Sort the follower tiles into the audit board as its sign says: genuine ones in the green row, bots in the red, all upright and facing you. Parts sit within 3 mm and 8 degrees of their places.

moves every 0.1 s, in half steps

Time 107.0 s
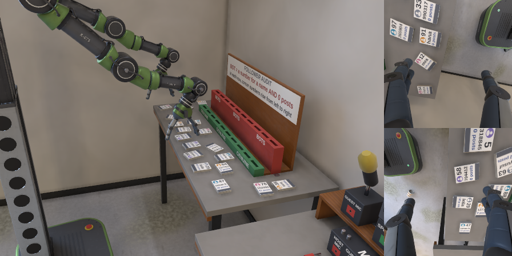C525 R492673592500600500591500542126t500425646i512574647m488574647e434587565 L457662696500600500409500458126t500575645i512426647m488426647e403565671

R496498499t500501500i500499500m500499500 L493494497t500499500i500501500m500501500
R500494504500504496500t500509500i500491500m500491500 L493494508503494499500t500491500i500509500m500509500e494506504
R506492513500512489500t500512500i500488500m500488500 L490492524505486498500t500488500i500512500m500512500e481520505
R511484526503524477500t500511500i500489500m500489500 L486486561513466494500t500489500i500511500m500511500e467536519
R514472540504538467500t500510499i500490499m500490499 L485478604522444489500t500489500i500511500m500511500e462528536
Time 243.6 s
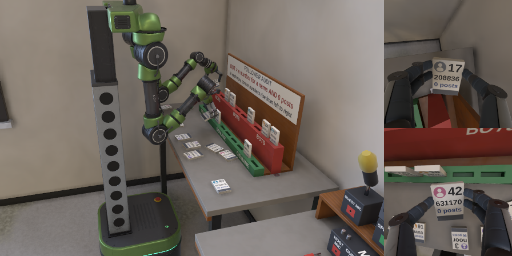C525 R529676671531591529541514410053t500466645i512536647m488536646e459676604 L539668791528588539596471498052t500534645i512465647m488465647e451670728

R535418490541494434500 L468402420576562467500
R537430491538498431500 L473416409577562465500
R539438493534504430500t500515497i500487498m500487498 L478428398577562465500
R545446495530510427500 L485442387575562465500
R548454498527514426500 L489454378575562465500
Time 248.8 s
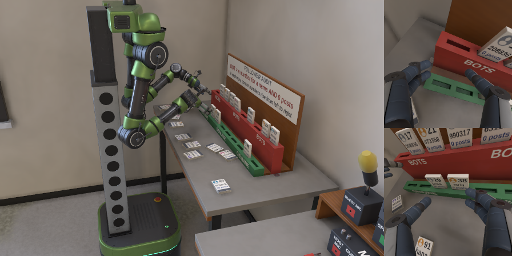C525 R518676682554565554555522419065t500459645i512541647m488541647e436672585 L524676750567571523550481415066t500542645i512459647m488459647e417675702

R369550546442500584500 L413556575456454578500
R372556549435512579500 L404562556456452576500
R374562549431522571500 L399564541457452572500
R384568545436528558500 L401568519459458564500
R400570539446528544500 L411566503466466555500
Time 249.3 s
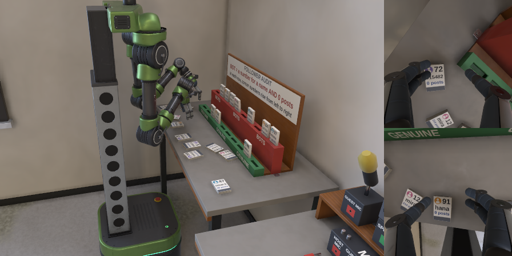C525 R493689691512598517539511409065t500459645i512541647m488541647e455676599 L504689761517598510580492440066t500542645i512459647m488459647e427676711

R430560526464520528500 L437554495476478537500
R462544513480512516500 L465540493
R483526502
hold
hold
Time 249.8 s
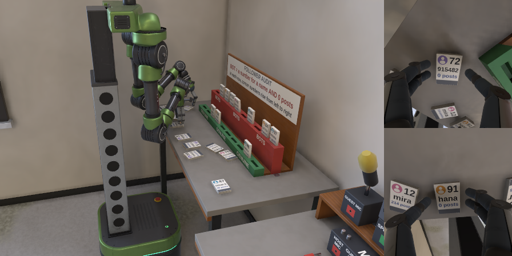C525 R484697694500600500529500404065t500459645i512541647m488541647e458676604 L496697760500600500586500449066t500542645i512459647m488459647e427676711

hold
hold
R500498500
hold
hold
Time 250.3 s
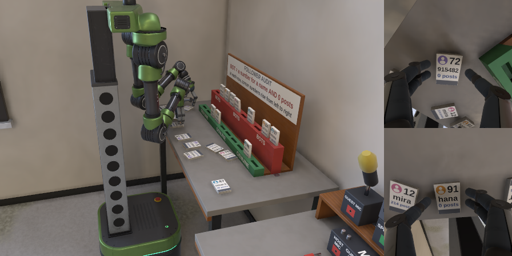C525 R484698694500600500529500404065t500459645i512541647m488541647e458676604 L496697760500600500586500449066t500542645i512459647m488459647e427676711

hold
hold
hold
hold
hold
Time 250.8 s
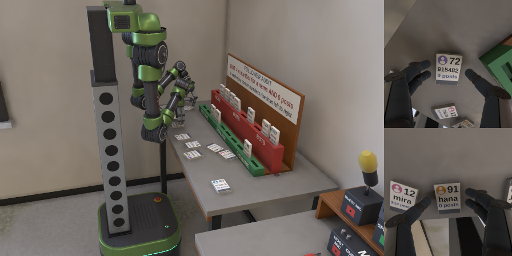C525 R484697694500600500529500404065t500459645i512541647m488541647e458676604 L496697760500600500586500449066t500542645i512459647m488459647e427676711

hold
hold
R500512500 L502514500
R501526502 L504528501
R502536500 L504536501
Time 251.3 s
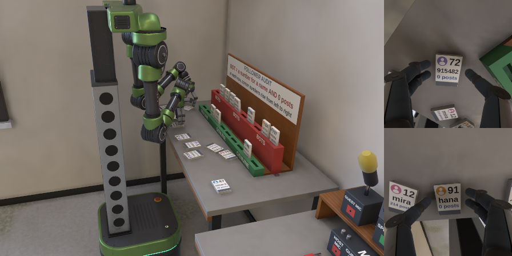C525 R484699694500600500530500404065t500459645i512541647m488541647e458676604 L496699760500600500586500449066t500542645i512459647m488459647e427676711

R500536500502502500500 L502536500500500500500
R499528498 L500528500
R499520498 L500520498
hold
hold
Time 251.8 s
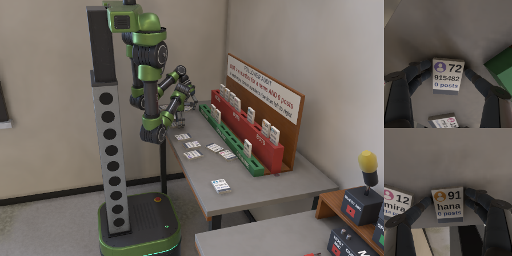C525 R484705694500600500529500404065t500459645i512541647m488541647e457676602 L497705760500600500586500449066t500542645i512459647m488459647e426676709

hold
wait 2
R498500500 L498500500
hold
hold
Rt500505501i500495500m500495500 L499500498t500495500i500505500m500505500
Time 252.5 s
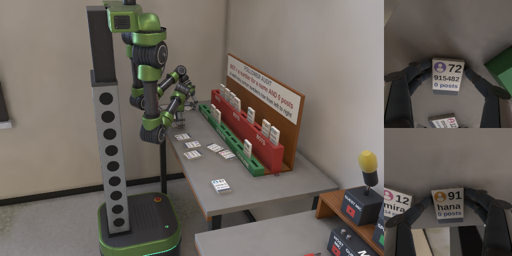C525 R484705694500600500529500404065t500459645i512541647m488541647e457676602 L497705760500600500586500449066t500542645i512459647m488459647e426676710

R496500499 L497500497
Rt500505500m500495500 Lt500495500
Rt500505500i500495500m500495500 Lt500495500i500505500m500505500
Ri500495500m500495500 Lt500495500i500505500m500505500
Rt500501500i500495500m500499500 Lt500499500i500505500m500505500
Rt500508498i500494499m500494499 Lt500496500i500503500m500503500
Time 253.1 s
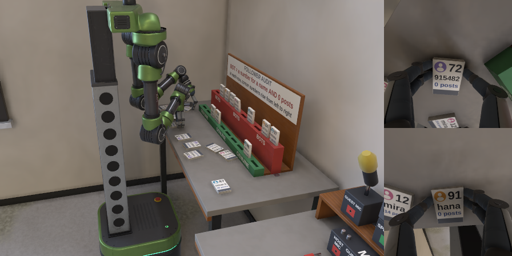C525 R484705694500600500529500404055t500464646i512536647m488536647e457676602 L497705760500600500586500449055t500537645i512464647m488464647e426676709

R499496498t500517496i500488498m500488498 L499496498t500487498i500509499m500509499
R500484498t500522494i500484497m500484497 L501484496t500478495i500515497m500515497
R506470493t500519495i500485497 L503466486t500479494i500516497m500516497
R531460468503500497500i500484497 L506440450506498501500t500481495i500517497
R557456438502500492500t500517496i500485497 L509420405509496504500t500483496i500516497m500515497
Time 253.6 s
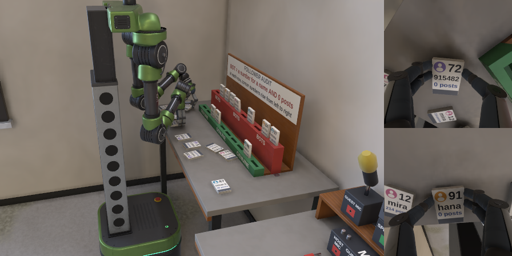C525 R486700692501600501529501404052t500467645i512536647m488536646e457676602 L498699757499600502586501449052t500534645i512464647m488464647e426676709

R577454408504498491500t500516497m500485498 L514410368515494506500t500485496i500515497
R583454389507496487500t500515497i500486498m500486498 L519408350517494504500t500485497i500514498m500514498
R584456379512492486500 L524414345520494503500t500486497m500513498
R580458376516490485500i500487498m500487498 L530420347522494501500i500513498
R578460377518488484500t500515497 L533426350525496500500
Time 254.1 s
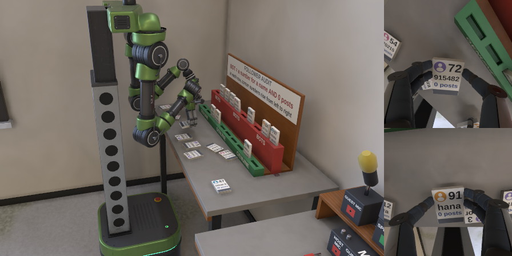C525 R503692670509599509533506406053t500466645i512536647m488536647e450675595 L502682728496599516588511453053t500534645i512464647m488464647e422676707

R574464378519488480500 L537428351525496498500
R571470382520490478500 L542432350528498497500
R566474384520490478500 L547434345530498495500
R563476388522492479500 L550436339533500492500
R562480390522494477500 L553438336534504488500
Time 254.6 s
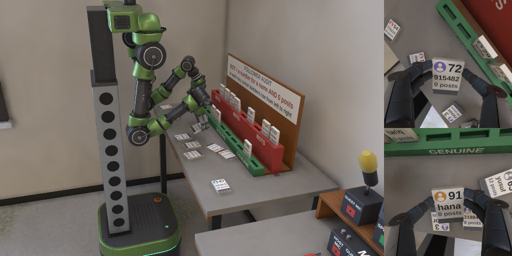C525 R517686648521595525541515410053t500466645i512536647m488536647e439674597 L512669699498593536589519458053t500534645i512464647m488464647e437675705

R562480392525498473500 L555440336537506484500
R562482392526504469500 L559442337538510481500
R562484390529512466500 L561446338539512477500
R563486386530520462500 L565448339540516473500
R567486381529524458500 L568454342541522469500
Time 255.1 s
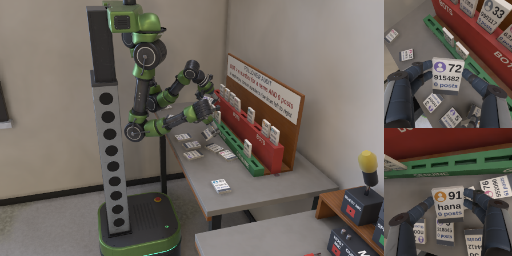C525 R531682626542581541540524411053t500466645i512536647m488536647e437674607 L525658667514579560588518456053t500534645i512464647m488464647e453669686

R570488375527524451500 L574456345540526465500
R573488372522522446500 L579462349539532460500
R574490370518520443500 L584466352538538456500
R574492370513518441500 L590472355537544451500
R572494368507514440500 L594476361537550450500
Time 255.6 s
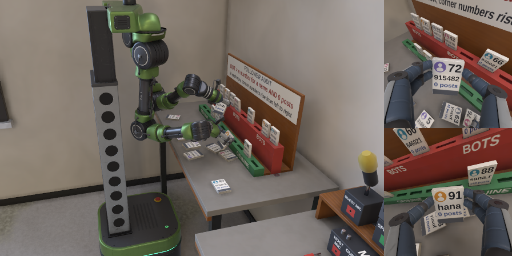C525 R547680601573553543537523410053t500466645i512536647m488536647e445675612 L543651637548552571580508440053t500534645i512464647m488464647e456662669

R570498367503512439500 L605484369534558445500
R570502367499512436500 L614496380532566444500
R575506372498520434500 L627512402531572444500
R580506384497526431500 L633526428528574447500
R582504419497522439500 L628542468521568456500
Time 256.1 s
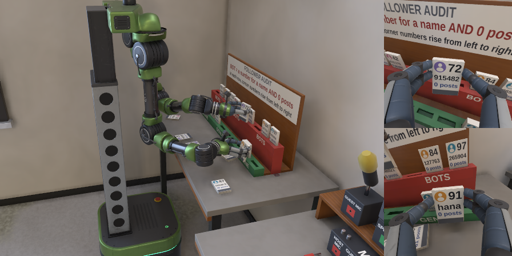C525 R563680575593515534533507406053t500466645i512536647m488536647e457676603 L568650615587513548548500412053t500534645i512464647m488464647e457661668

R580502458495514453500 L613552501515554467500
R563504487495506472500 L582546518509536480500
R541506500 L551534519
R520504503 L525520515
hold
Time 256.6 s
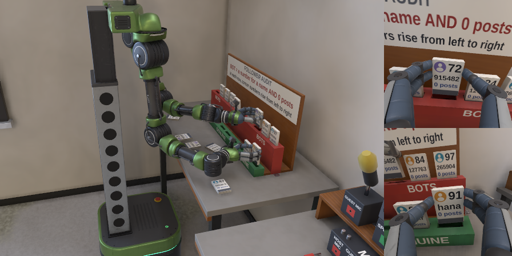C525 R573681572595500530530500405053t500466645i512536647m488536647e463676598 L582657616596500530530500404053t500534645i512464647m488464647e460662675

hold
hold
hold
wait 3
L497496503
L497496505
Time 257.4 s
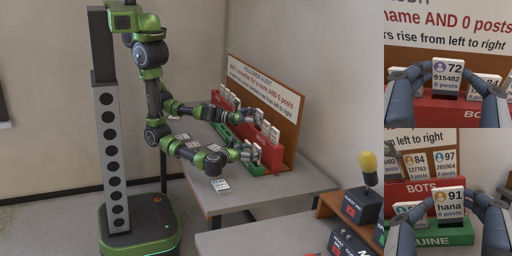C525 R574681572595500530530500405053t500466645i512536647m488536647e463676598 L582657616596500529529500404053t500534645i512464647m488464647e460663675

hold
hold
hold
hold
R495502505500504498500 L496508501499500498500
R492506506502506499500 L494518500497500497500
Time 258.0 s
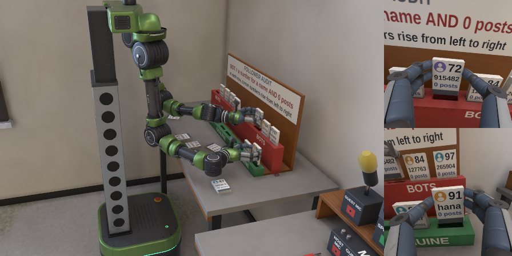C525 R574681572596500530530500404053t500466645i512536647m488536647e463676598 L582657617596500529529500404053t500534645i512464647m488464647e460663676

R492512506 L494526500
R493516504 L494528500
R496520501500502500500 L496526501
R498522500 L498524501
R498522500t500514498 L498514501
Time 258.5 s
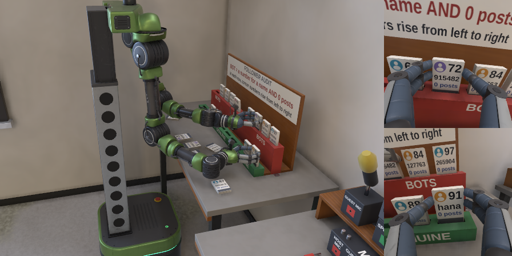C525 R573685573596500527527501404053t500466645i512536647m488536647e461676599 L582663616596500529529499404053t500534645i512464647m488464647e460663676

R498518501
hold
hold
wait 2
R498500501t500510498i500491498m500491498 L498502501t500489498i500510498m500510498
Rt500504500i500497500m500497500 Lt500496500i500503500m500503500
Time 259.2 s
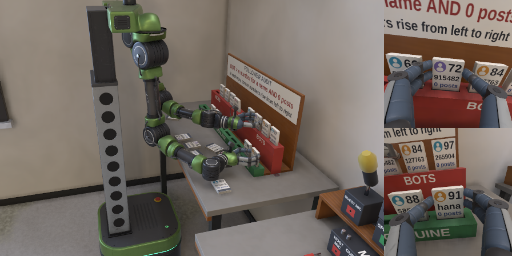C525 R573687573596500527527500404053t500466645i512536647m488536647e461676599 L582664616596499529529499404053t500534645i512464647m488464647e460663676

Rt500499500i500501500m500501500 Lt500501500i500499500m500499500
Rt500498500i500502500m500502500 L496500501t500502500i500498500m500498500
R486496499t500497500i500503500m500503500 L480496497t500503500i500496500m500497500
R473494493501502502500t500496500i500504500m500504500 L457496498t500504500i500496500m500496500
R452494486502506515500t500495500i500504500m500504500 L425506527499492506500t500505500m500496500
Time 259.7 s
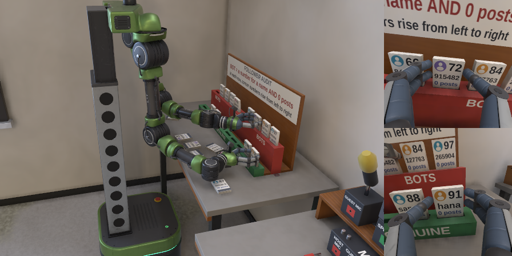C525 R571687572596500527527501404060t500462646i512539647m488539647e461676600 L580664616596500529529499404060t500538645i512461647m488461647e458664676

R436496482506508532500i500502500m500502500 L399522566497482512500m500498500
R437502497508508551500 L393538607497476522500
R446504511511506565500 L397550633499474529500
R454506528511506571500 L404560645501476535500
R456506536512506575500 L408564646502480540500
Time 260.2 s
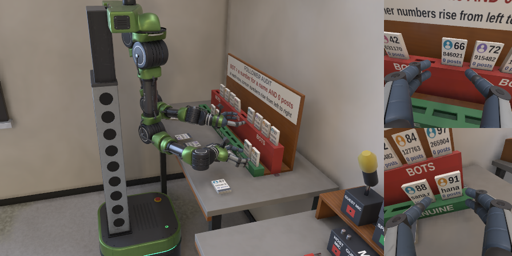C525 R561689572592530523520514403065t500458646i512541647m488541647e455676606 L560672635590514542542503409065t500542645i512459647m488459647e443672690

R455504538511508573500 L410560636504488542500
R453500538510510568500 L415552619504494542500
R460498529507510553500 L433536586504498532500
R470496519505508536500 L454520552503498521500
R481496510503506521500 L475510527
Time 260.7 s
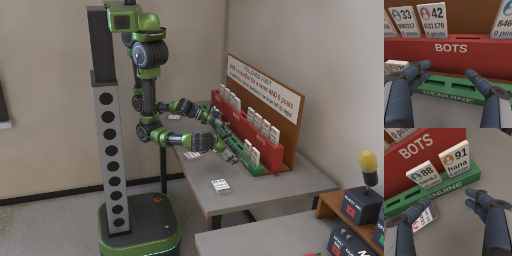C525 R552690578573565521506525403065t500458646i512541647m488541647e452676608 L546682657582534546544516411065t500542645i512459647m488459647e430676704

L487504511
hold
hold
hold
hold
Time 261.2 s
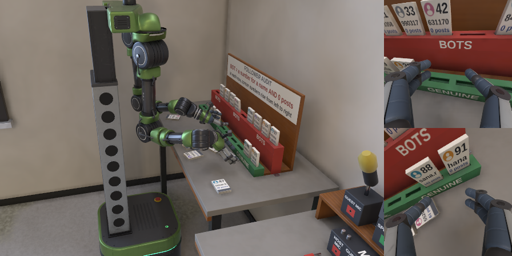C525 R551690579570568521503526404065t500458646i512541647m488541647e452676608 L544683658581535547544517412065t500542645i512459647m488459647e429676705

hold
hold
R498496500 L498494501
R498486500e500486500 L498484501e500486500
R498470500e500470500 L498470501e500470500
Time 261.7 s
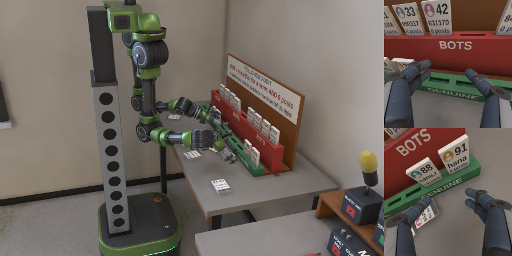C525 R551689579570568521503526404065t500458646i512541647m488541647e452675608 L544682658581535547544517412065t500542645i512459647m488459647e429676705

R498452501e500454500 L498454500e500454500
R498438501e500446500 L498440501e500446498
R498428501e502444499 L498430501e502444499
R498432501e502444499 L498432501e502444499
R498440501e500444500 L498440501e500444500
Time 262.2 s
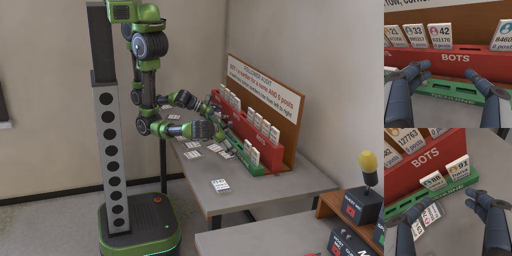C525 R551678579570568521503526404065t500458646i512541647m488541647e452666608 L544671658581535547544517412065t500542645i512459647m488459647e429666705

R498440501e500444500 L498440501e500444500
R498444501e500444500 L498444501e500444500
R498444501e500444500 L498444501e500444500
R498442501e500444500 L498442501e500444500
R498444501e500444500 L498444501e500444500
